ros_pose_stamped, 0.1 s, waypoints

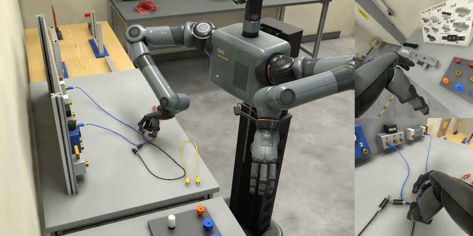R 386 -226 42, 48 11 -87, 4 -99 -10, 11, tips 17 27 107, 26 66 109, 6 43 75, -13 40 67. L 441 435 303, 0 0 -100, -71 -71 0, 96, tips 17 13 122, 29 -106 123, 6 -107 125, -18 -107 121. Base. Camera 1175 1002 1075, -52 -66 -54, -80 61 2
right_pose: {position: {x: 0.3860, y: -0.2261, z: 0.0422}, orientation: {x: -0.967, y: -0.007, z: -0.247, w: 0.053}}
right_gripper: {position: 0.0106}
right_thumb: {thumb_x: 0.0169, thumb_y: 0.0274, thumb_z: 0.1071}
right_index: {index_x: 0.0257, index_y: 0.0658, index_z: 0.1085}
right_middle: {middle_x: 0.0056, middle_y: 0.0434, middle_z: 0.0747}
right_ring: {ring_x: -0.0131, ring_y: 0.0399, ring_z: 0.0665}
left_pose: {position: {x: 0.4408, y: 0.4349, z: 0.3034}, orientation: {x: 0.924, y: -0.383, z: -0.002, w: 0.001}}
left_gripper: {position: 0.0960}
left_thumb: {thumb_x: 0.0169, thumb_y: 0.0126, thumb_z: 0.1220}
left_index: {index_x: 0.0291, index_y: -0.1060, index_z: 0.1235}
left_middle: {middle_x: 0.0056, middle_y: -0.1069, middle_z: 0.1246}
left_ring: {ring_x: -0.0180, ring_y: -0.1070, ring_z: 0.1210}
base: {forward: 0.0000, left: 0.0000, turn_left: 0.000}

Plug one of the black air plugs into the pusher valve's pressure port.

right_pose: {position: {x: 0.4254, y: -0.2178, z: 0.0098}, orientation: {x: -0.968, y: -0.006, z: -0.245, w: 0.050}}
right_gripper: {position: 0.0108}
right_thumb: {thumb_x: 0.0164, thumb_y: 0.0265, thumb_z: 0.1071}
right_index: {index_x: 0.0259, index_y: 0.0656, index_z: 0.1091}
right_middle: {middle_x: 0.0056, middle_y: 0.0433, middle_z: 0.0747}
right_ring: {ring_x: -0.0132, ring_y: 0.0400, ring_z: 0.0663}
left_pose: {position: {x: 0.4412, y: 0.4345, z: 0.3029}, orientation: {x: 0.921, y: -0.389, z: -0.002, w: 0.002}}
base: {forward: 0.0000, left: 0.0000, turn_left: 0.001}
